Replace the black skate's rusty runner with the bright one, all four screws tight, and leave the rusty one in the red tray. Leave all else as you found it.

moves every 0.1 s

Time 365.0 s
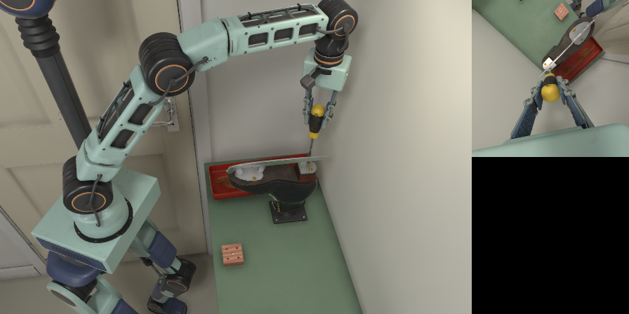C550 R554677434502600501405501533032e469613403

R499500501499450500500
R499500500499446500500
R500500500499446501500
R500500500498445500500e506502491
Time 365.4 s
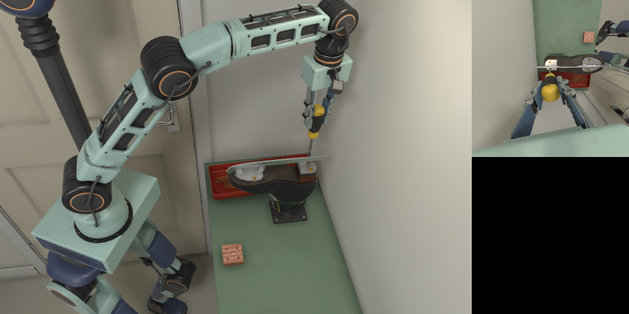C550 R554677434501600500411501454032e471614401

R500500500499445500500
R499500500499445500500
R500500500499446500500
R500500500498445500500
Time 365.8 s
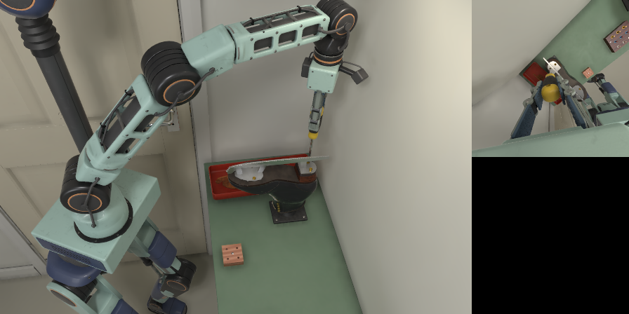C550 R554677434502600500474500403032e472614397

R500500499498446501500
R500500499499445501500
R500500500499446500500
R499500500499445500500
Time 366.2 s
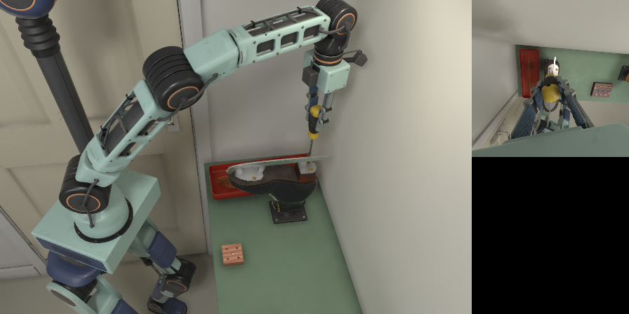C550 R554677433502600500554499416032e473615394

R500500500498446500500
R501500499498445500500
R500500500499446501500
R500500500499446501500
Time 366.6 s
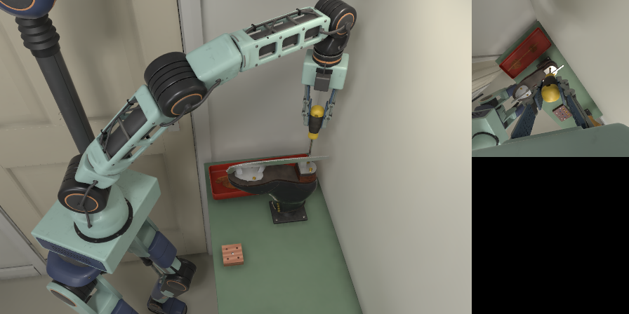C550 R554677433502600500599498483032e475616391

R501500500499446500500e506504490
R501500500499445500500
R501500500498446500500
R500500501499454500500
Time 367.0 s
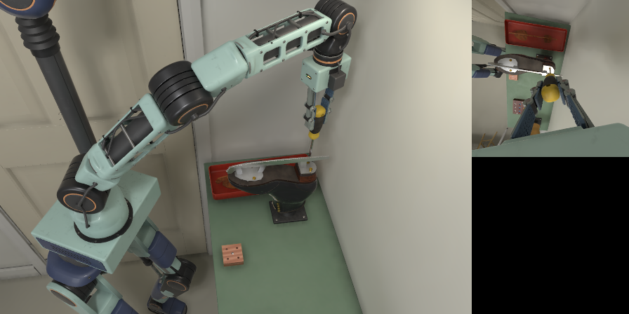C550 R554677433503600500580498560032e477618387

R500501501499462500500
R500503499499478500500
R501504500500495500500
R500504500500515500500
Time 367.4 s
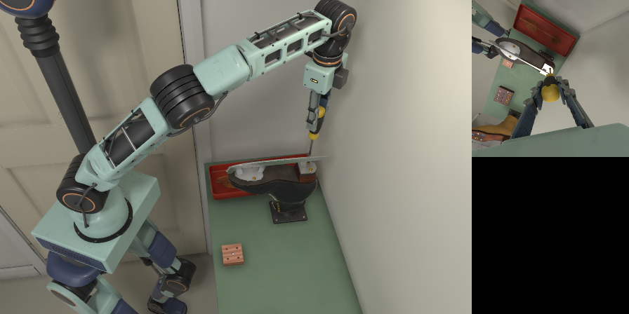C550 R554678433502600501564498577032e478619386

R500504500501533500500
R500504500501545500500
R500504500501551500500
R500503500501554500500
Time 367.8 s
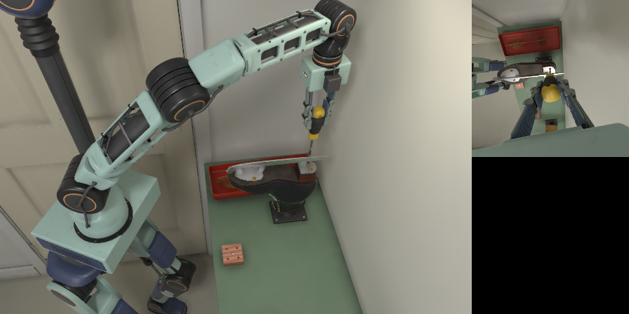C550 R554678433503600501598497519032e476617388

R500503501501556500500
R500503501501555500500e497498506
R500503501501556500500
R500503500501556500500
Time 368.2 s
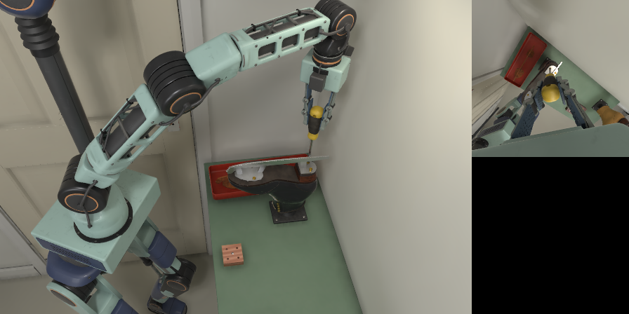C550 R554678433502600500580498440032e475616391

R500503500501556500500
R500503500501556500500
R500503501501557500500
R500503501501556500500
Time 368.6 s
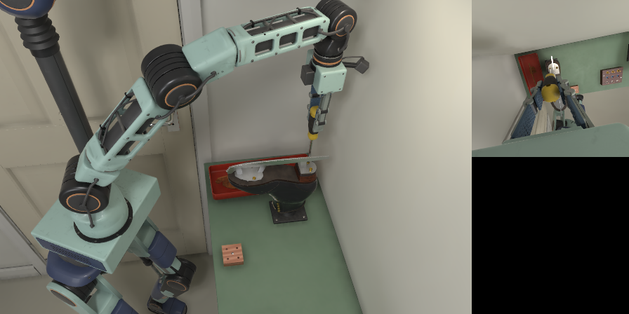C550 R554678433502600500510500400032e473615395

R500503501501556500500
R501503500501555500500
R501502500501555500500
R501502501501556500500
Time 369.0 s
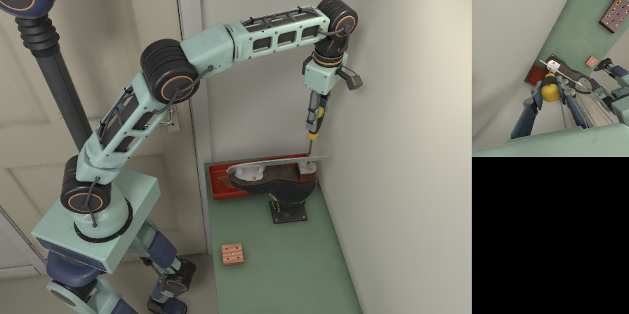C550 R554678433501600501433501426032e472614398

R500502501501556500500
R500502500501556500500
R500502500501555500500
R501502500501555500500
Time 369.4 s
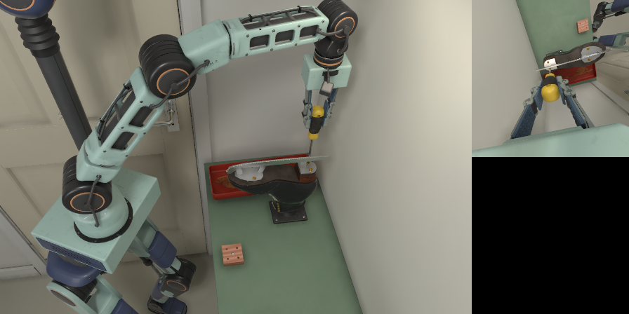C550 R554678434502600501400502499032e470613401

R501502501501555500500
R501502500501550500500e499500504
R500502500501542500500
R500502500500525500500
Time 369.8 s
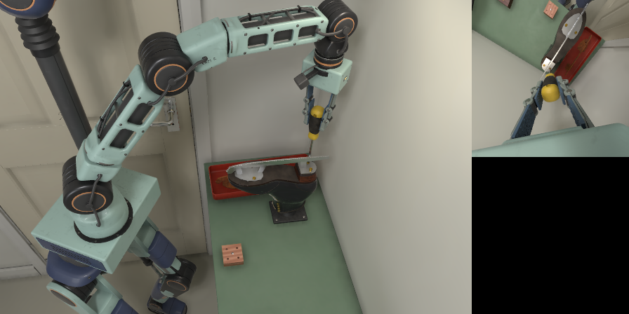C550 R554678433502600501420501560032e469613403

hold
hold
hold
R500499500500500500500
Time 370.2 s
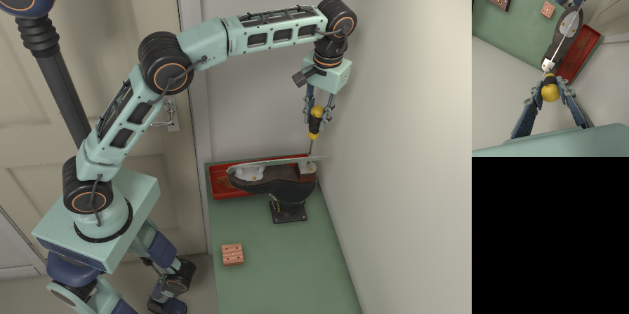C550 R554678434502600501422501563032e469613404

R500498500500496500500
R500497500500481500500
R500498500499464500500
R500500500499453500500
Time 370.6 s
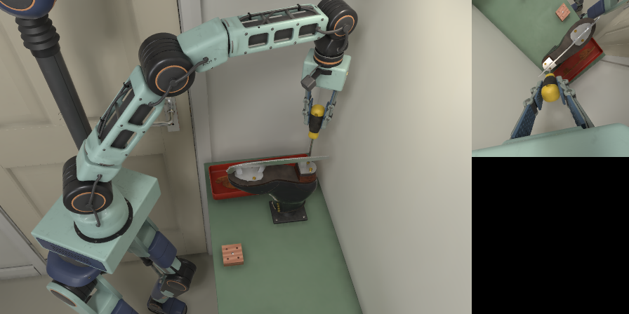C550 R554677434502600501404502528032e469613403

R500501500499449501500
R499500500499447501500
R499500500499445500500
R499500500499446500500
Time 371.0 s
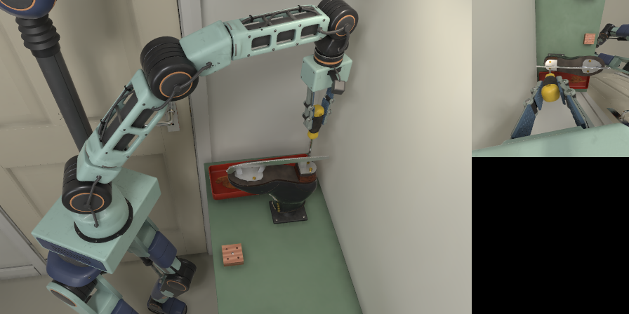C550 R554678434501600500414501449032e471614400

R500500500499445500500
R500500500499446500500
R500500500499446500500
R500500500498445500500
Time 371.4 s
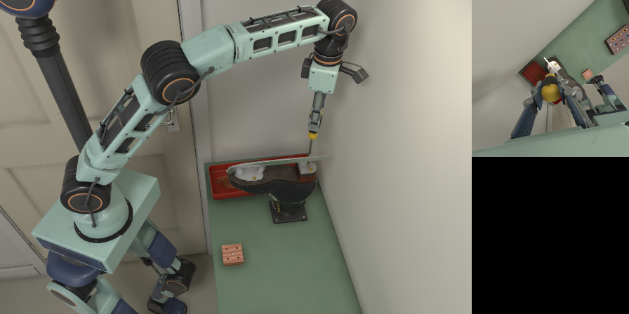C550 R554678434502600500479500402032e472614397

R500500499498446500500e505502491
R500500500499446501500
R500500499499445501500
R500500500499450500500
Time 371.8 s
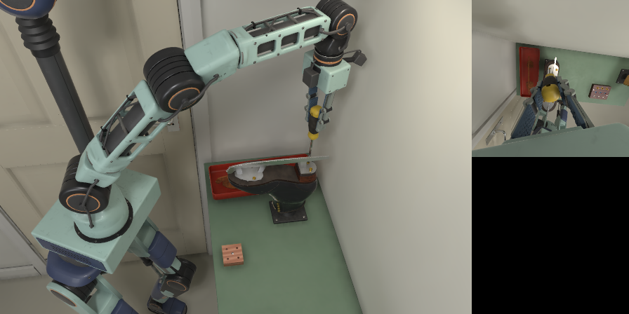C550 R554678433502600500557499418032e474615394

R500500500499458500500
R500502500499474500500
R500504500500494500500
R500503500500517500500
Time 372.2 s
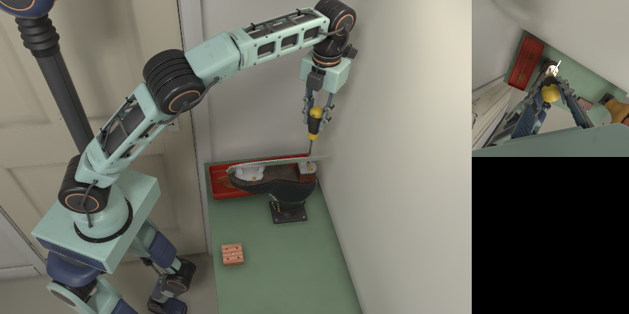C550 R554678433502600500576498435032e474615392

R500503500501534500500
R500503500501546500500
R500503500501552500500
R500503501501550500500
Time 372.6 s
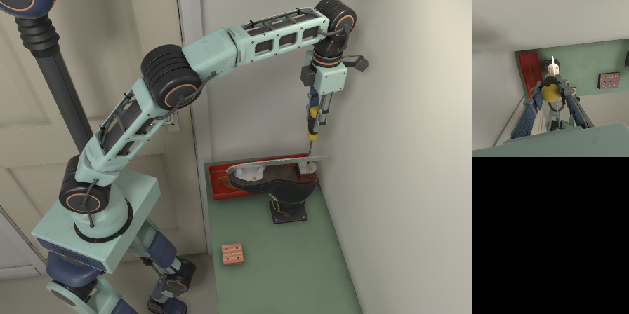C550 R554678433502600500519500402032e473615395

R501502501500543500500
R501502501500525500500
R500502500500510500500
hold
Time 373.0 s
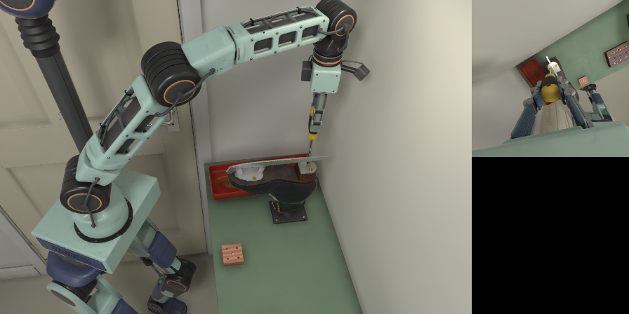C550 R553678434502600500488500401032e472614397

hold
R501502500500517500500
R501502500501534500500
R501502500501541500500
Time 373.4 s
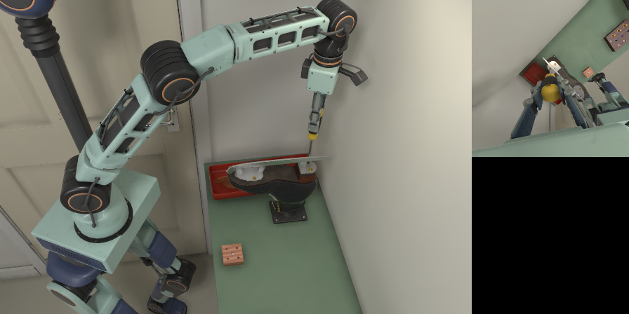C550 R554678433501600500457501410032e472614397

R500502500500538500500
R500502500500525500500
R500502500
hold
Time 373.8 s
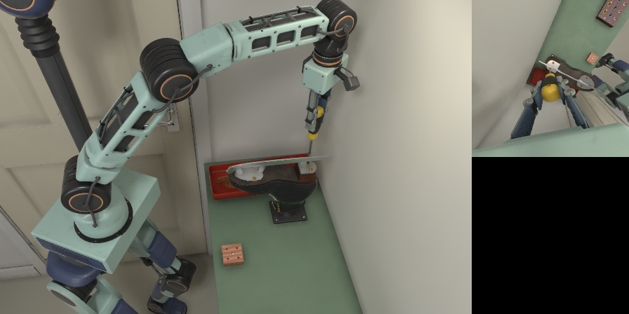C550 R554678434501600500435501424032e471614399

hold
R500502500500514500500
R500502500501523500500
R500502500501518500500
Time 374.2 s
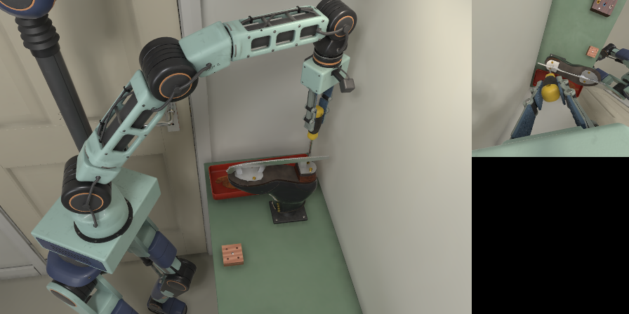C550 R554678434502600500422502437032e471614399

R500502500500509501500
hold
R500502500
R500501500500503500500
R500498500500499500500
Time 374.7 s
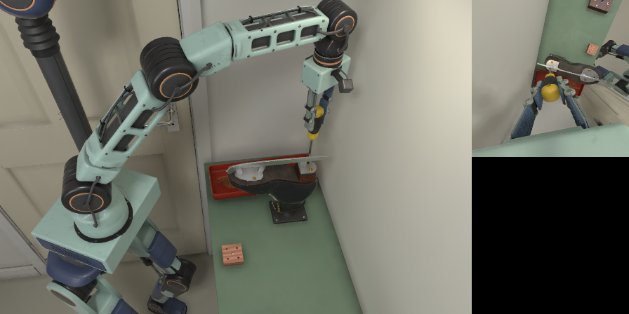C550 R554678434501600500421501439032e471614400

R500494500500495500500
R500492500500488500500
R500492500499481500500
R500491500499472500500
